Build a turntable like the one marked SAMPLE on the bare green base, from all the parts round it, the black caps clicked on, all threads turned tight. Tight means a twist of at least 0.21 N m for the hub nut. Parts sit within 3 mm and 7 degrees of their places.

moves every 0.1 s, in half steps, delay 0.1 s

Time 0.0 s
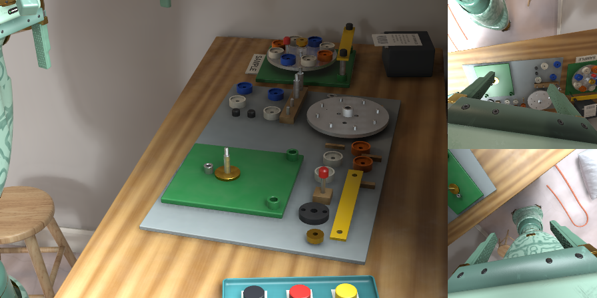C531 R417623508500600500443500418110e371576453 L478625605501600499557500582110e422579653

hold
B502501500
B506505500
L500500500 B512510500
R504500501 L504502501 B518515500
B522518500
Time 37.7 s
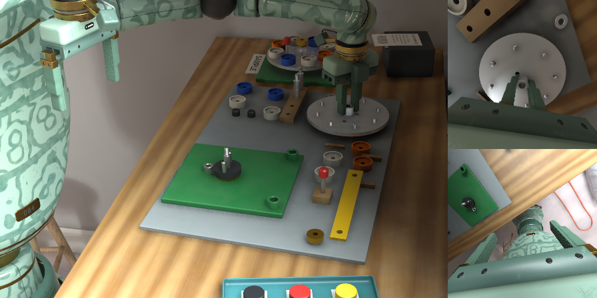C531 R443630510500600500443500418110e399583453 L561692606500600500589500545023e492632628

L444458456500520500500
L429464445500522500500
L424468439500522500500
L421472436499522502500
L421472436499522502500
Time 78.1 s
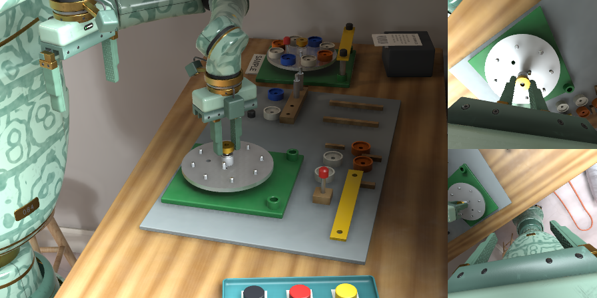C531 R443630510500600500443500418110e399583453 L496683551500600500592500538027e494628624

L503500503502610499500
L503500503501610498500
L503500503501610498500
L505500504501610498500
L505500504501612498500
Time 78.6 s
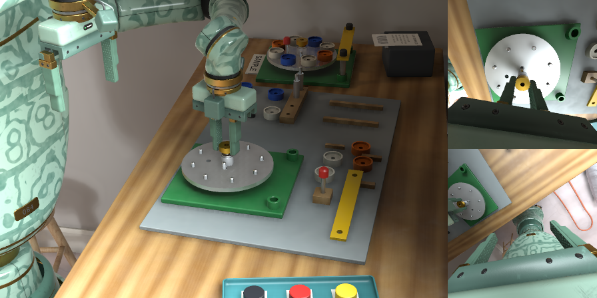C531 R443630510500600500443500418110e399583453 L496683551500600499579500439027e493633624

L505500504501610498500
L506500502501610498500
L506500502501612498500
L506500502501610498500
L506500500501608498500e499526498
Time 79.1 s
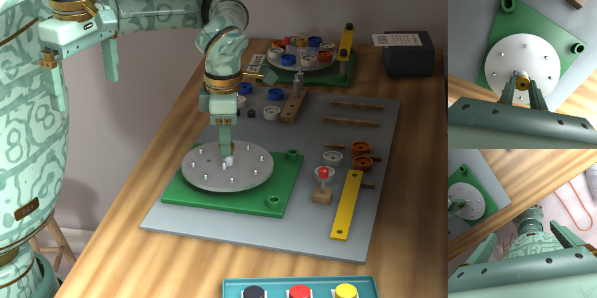C531 R443630510500600500443500418110e399583453 L495683552499600500486500401027e493638624

L506500500501612498500
L506500500499612498500
L506500500499612498500
L506498500501612498500
L505498497501610498500
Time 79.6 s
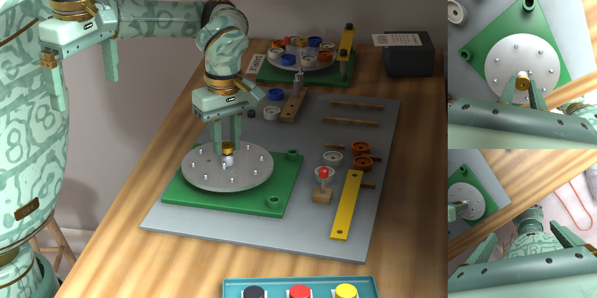C531 R443630510500600500443500418110e399583453 L495683552499600500407499462027e493644623

L505498497499610498500e495532490
L505498497499610498500
L505498497501612498500
L502498499501600498500
L502498499499560498500
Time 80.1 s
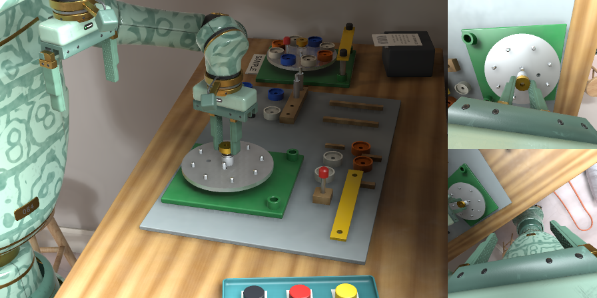C531 R443630510500600500443500418110e399583453 L496683552500600500421499561027e492652620

hold
L502498499
hold
L502498499500500500514
hold
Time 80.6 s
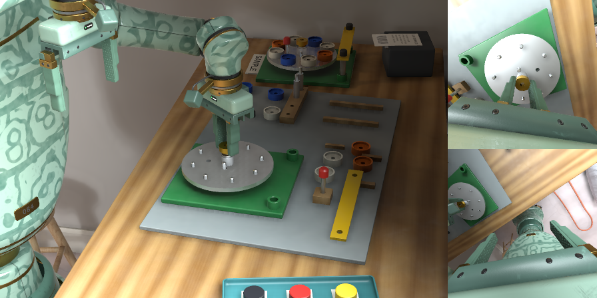C531 R443630510500600500443500418110e399583453 L496683552500600500440500580027e491653620

hold
hold
L498500499499488498500
L498500499498448499500
L499498502500410500500e504480507
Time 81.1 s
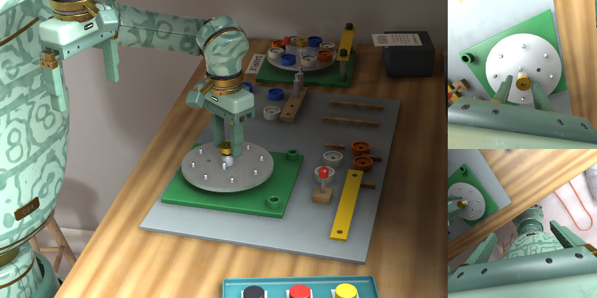C531 R443630510500600500443500418110e399583453 L496683552500600500433500575041e491653620

L499498502500392500500
L498500499498390499500
L498498499498388499500
L499498502500390500500
L499498502500390500500
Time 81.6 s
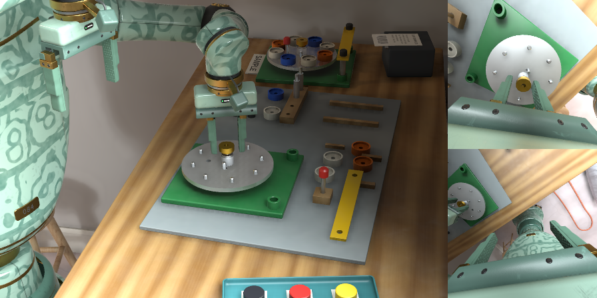C531 R443630510500600500443500418110e399583453 L496683552500600500401500483041e493646622

L498500499498388499500
L498498499498388499500
L500498500498390499500
L500498500500392500500e501486502
L498500501499390502500
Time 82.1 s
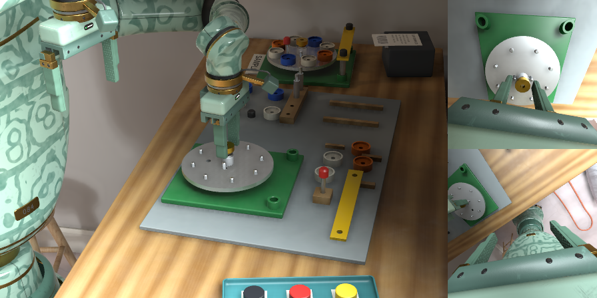C531 R443630510500600500443500418110e399583453 L496683552501600500465500406041e493639624

L498500501498390499500
L500498500500390500500
L500498500500388500500
L498498499500388500500
L498498501500388500500
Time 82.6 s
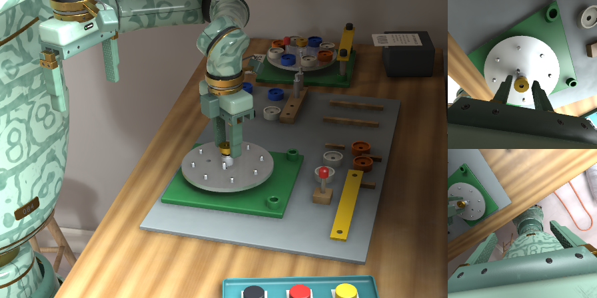C531 R443630510500600500443500418110e399583453 L496683552500600500564500423041e493635624

L498500501500390500500
L498500499498390499500
L498498499498388499500
L500498500500390500500
L500500500500390500500
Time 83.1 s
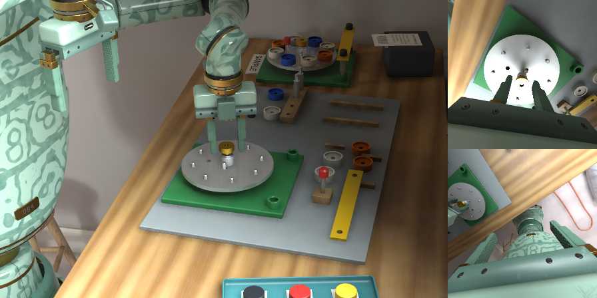C531 R443630510500600500443500418110e399583453 L496683552501600500598499518041e493630625

L498500499500390500500
L498498501499392502500
L498498501498390501500
L500498500498390499500
L500498500500390500500
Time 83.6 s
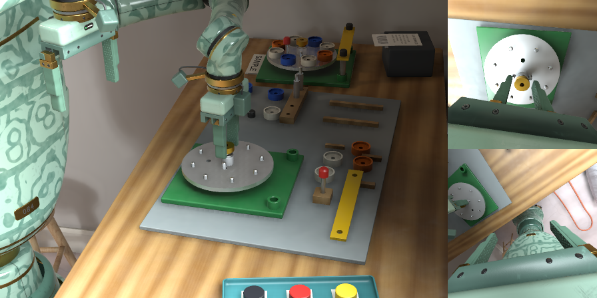C531 R443630510500600500443500418110e399583453 L496683552500600500535500594041e493626625

L498500499500390500500
L498500499500390500500
L500498500500398500500
L499498502500440500500
L498498501500482500500
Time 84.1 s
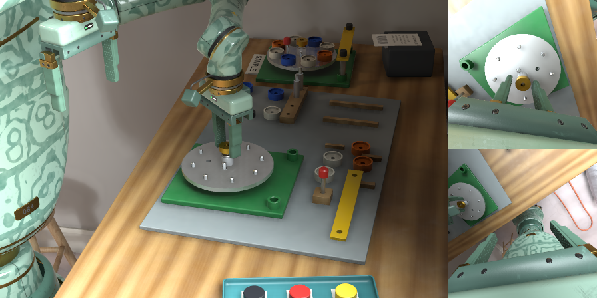C531 R443630510500600500443500418110e399583453 L496683552500600500442500582041e493621624

L500498500500498500500
L500500500
L498500499500500500479
hold
hold
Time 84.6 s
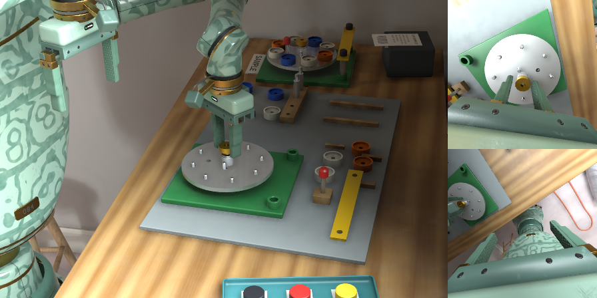C531 R443630510500600500443500418110e399583453 L496683552500600500440500580027e493621624

hold
L500498500500512500500
L500498500498552499500
L500498500498590499490
L500498500500608500500
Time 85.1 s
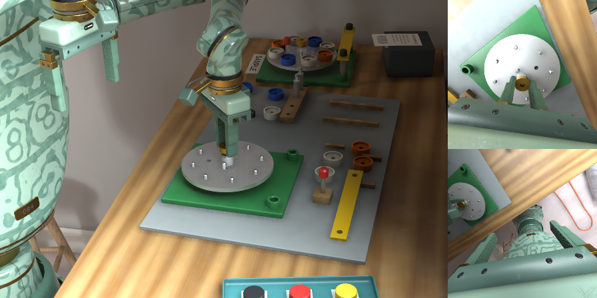C531 R443630510500600500443500418110e399583453 L496683552500600500463500593027e493622624

L500498500500610500500
L500498500500612500500
L500498500500610500500
L500498500500610500500
L501498502500610500500
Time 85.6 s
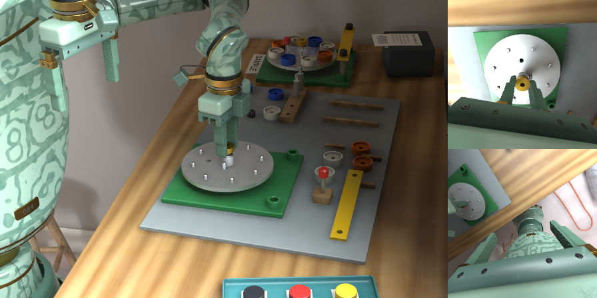C531 R443630510500600500443500418110e399583453 L496683552500600500561500579027e493626624

L501498502500612500500
L501498502500610500500
L501498502500610500500
L501498502500612500500
L503498503500612500500
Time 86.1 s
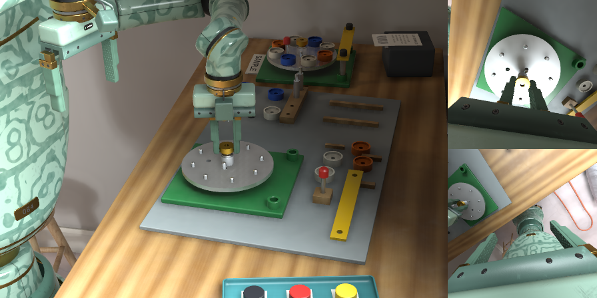C531 R443630510500600500443500418110e399583453 L496683552500600500599500486027e493631624

L503498503500610500500
L503498503501610498500
L504498501501610498500
L504498501501610498500
L504498501501612498500
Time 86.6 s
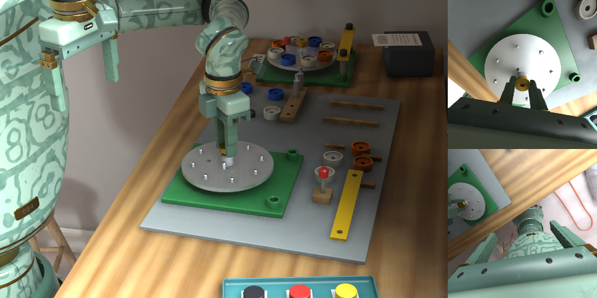C531 R443630510500600500443500418110e399583453 L496683552500600500538500408027e493636624

L506498502501612498500
L506498502501612498500
L506498502501610498500
L506498502501610498500
L504498499501610498500
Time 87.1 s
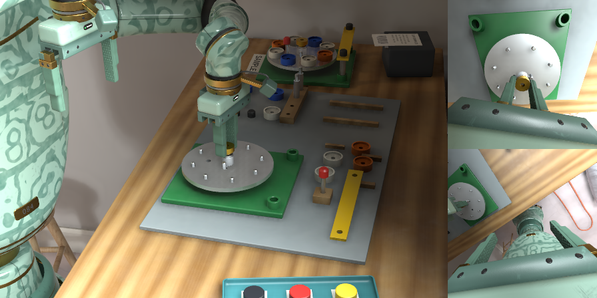C531 R443630510500600500443500418110e399583453 L496683552499600500439499421027e493641623

L504498499501610498500
L504498499501612498500
L504498499501612498500
L504498499501610498500e497532491
L504498499501610498500
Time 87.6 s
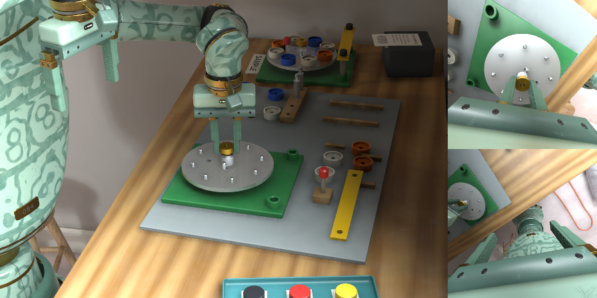C531 R443630510500600500443500418110e399583453 L496683552499600500401499514027e492646622

L504498499501610498500
L504498499501602498500
L504498499499560498500
L504498499499520498500
hold
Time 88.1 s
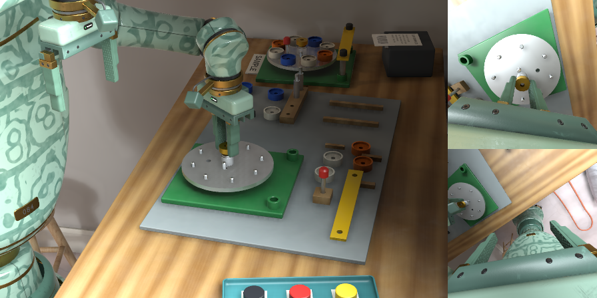C531 R443630510500600500443500418110e399583453 L496683552500600500440500580027e491653620

hold
L500500500500500500500
hold
hold
hold
L500500500500500500500
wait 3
L500500500500500500514
hold
L498500499500498500500
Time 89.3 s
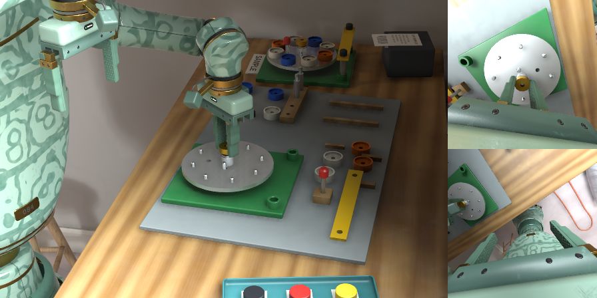C531 R443630510500600500443500418110e399583453 L496683552500600500441500581040e491654620

L500498500498464499500
L502496501498420499500
L502498501500396500500
L500498500500390500500
L498498499498390499500
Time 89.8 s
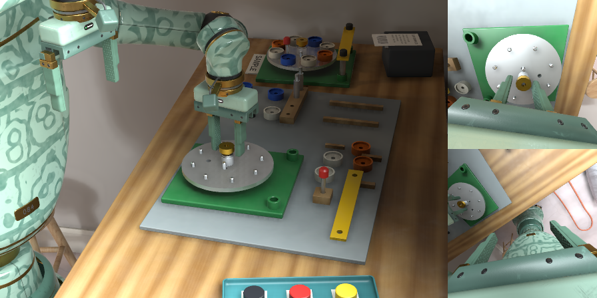C531 R443630510500600500443500418110e399583453 L496683552500600500409500542041e492649621

L498498501498388499500
L498498501500390500500e503482505
L500498500500392500500
L500500500500390500500
L498500501498388499500
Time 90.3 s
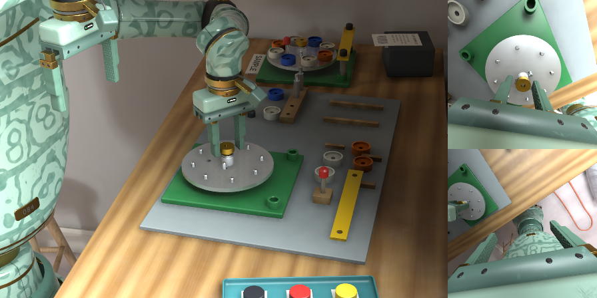C531 R443630510500600500443500418110e399583453 L496683552500600500418500443041e493643623

L498498501498390499500
L498498499500390500500
L500498500500390500500
L500500500500390500500
L499500502498390499500
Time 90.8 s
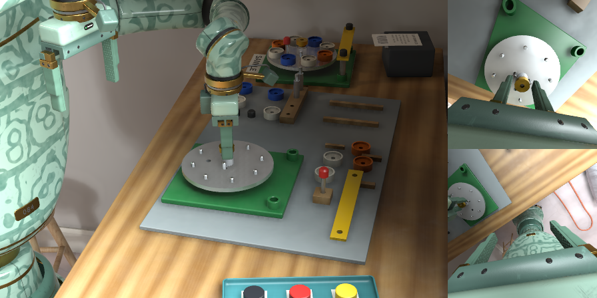C531 R443630510500600500443500418110e399583453 L496683552500600500509500400041e493637624

L498498499498390499500
L498498499500390500500
L498498499500388500500
L500498500500390500500
L499500502499390502500
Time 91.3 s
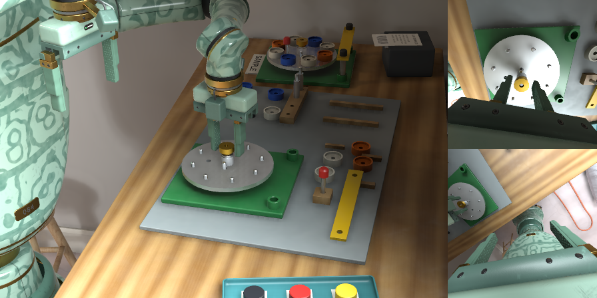C531 R443630510500600500443500418110e399583453 L496683552501600500591500458041e494632624

L498500499498390501500
L498498499500390500500
L498498501500388500500
L498500501500388500500
L500500500500390500500
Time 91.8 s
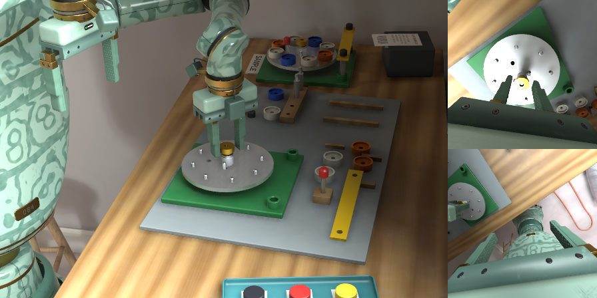C531 R443630510500600500443500418110e399583453 L496683552500600500582500558041e493627625

L500498500500390500500
L498498499500390500500
L498498499498390499500
L499498502500390500500
L499500502500392500500
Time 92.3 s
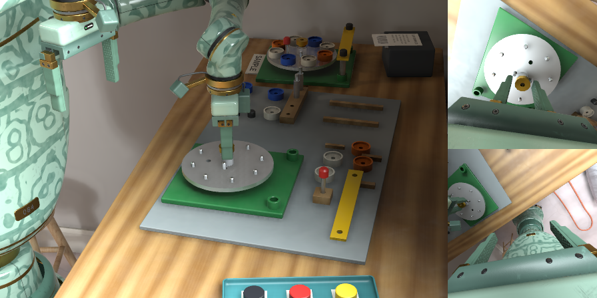C531 R443630510500600500443500418110e399583453 L496683552500600500491500600041e493623624

L498500499500422500500
L498498499500468500500
hold
hold
L500500500498500499479
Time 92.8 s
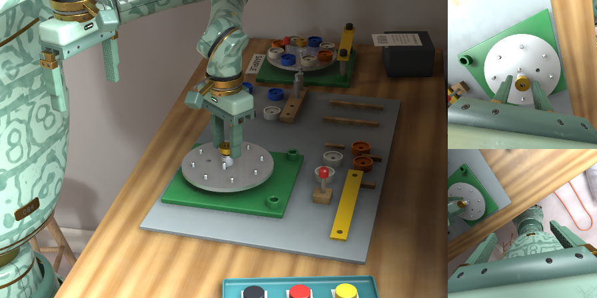C531 R443630510500600500443500418110e399583453 L496683552500600500440500580041e493621624

hold
hold
L500498500
L500498500500502500500
L500498500500532500500
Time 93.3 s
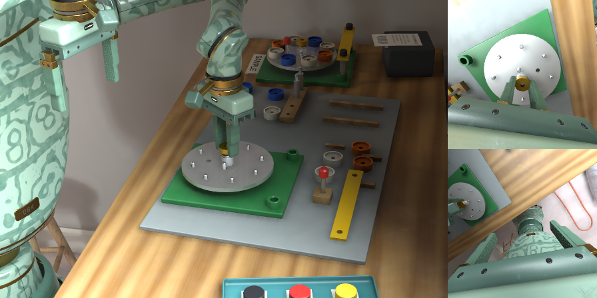C531 R443630510500600500443500418110e399583453 L496683552500600500440500580027e493621624

L500498500500572500490
L500498500500594500500
L500498500500598500500
L500498500501600498500
L500498500501600498500
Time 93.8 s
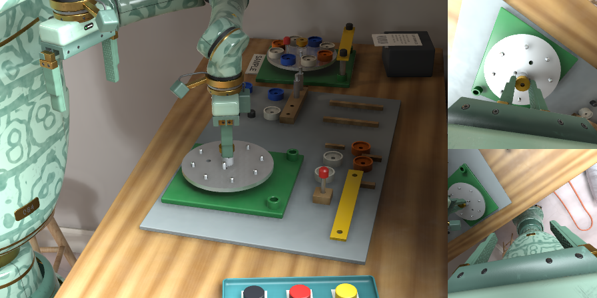C531 R443630510500600500443500418110e399583453 L496683552500600500508500600027e493624625

L500498500500602500500
L499498502500602500500
L499498502501602498500
L501498502501600498500
L501498502500602500500
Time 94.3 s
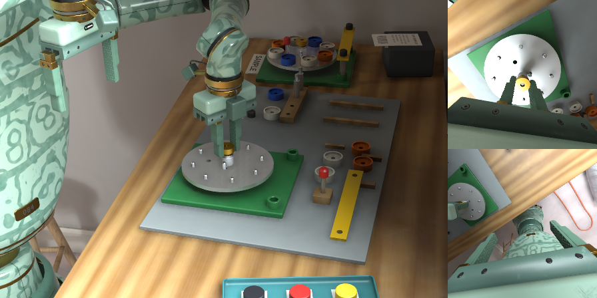C531 R443630510500600500443500418110e399583453 L496683551500600500586500550027e493628625

L501498502501600498500
L501498502501580498500
L501498502501554498500
L503498503501538498500
L503498503501534498500
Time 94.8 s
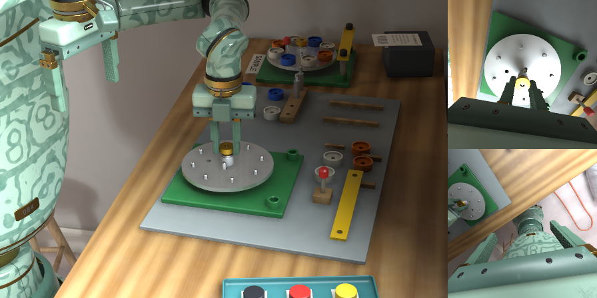C531 R443630510500600500443500418110e399583453 L496684551500600500598500480027e494631624

L503498503501532498500
L503498503501534498500
L503498503501554498500
L503498503501580498500
L503498503501596498500
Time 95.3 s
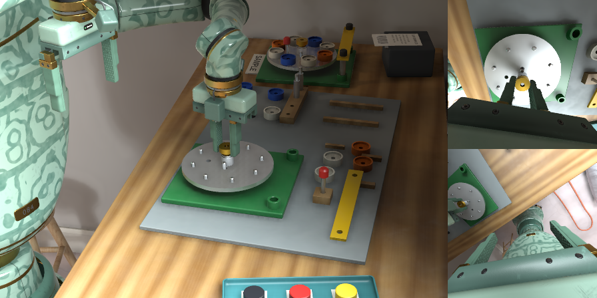C531 R443630510500600500443500418110e399583453 L496684551500600500581500441027e494633624

L503498503501600498500
L504498501501602498500
L506498502501600498500
L506498502501584498500
L506498502501562498500
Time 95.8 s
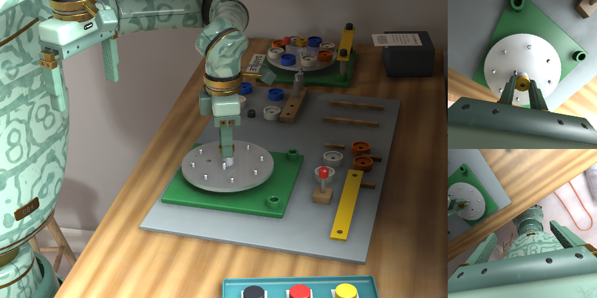C531 R443630510500600500443500418110e399583453 L495684552500600500501500400027e493637624

L506498502501550498500
L506498502501546498500
L506498502501544498500
L504498499501544498500
L504498499501546498500
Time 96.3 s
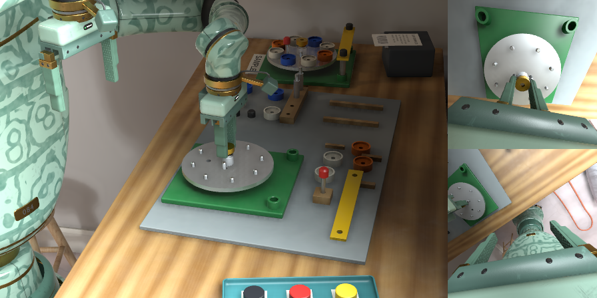C531 R443630510500600500443500418110e399583453 L495684552500600500456500410027e493640624

L504498499501546498500
L504498499501544498500
L504498499501544498500
L504498499501546498500
L504498499501546498500
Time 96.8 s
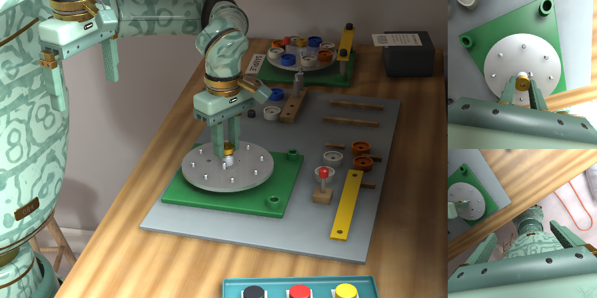C531 R443630510500600500443500418110e399583453 L496684552500600500422500438027e493642623

L504498499501544498500
L504498499501546498500
L504498499501546498500
L504498499501546498500
L504498499501546498500
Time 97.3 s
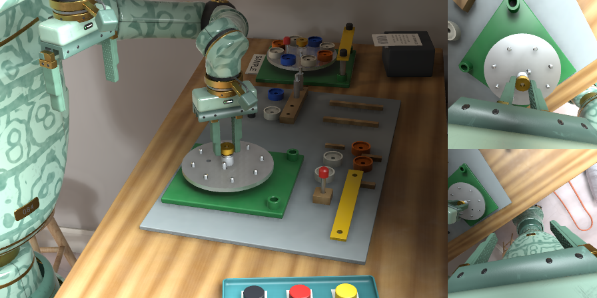C531 R443630510500600500443500418110e399583453 L496684552499600500403499476027e493644623

L500500500500490500500
hold
hold
hold
hold
L500500500500510500500
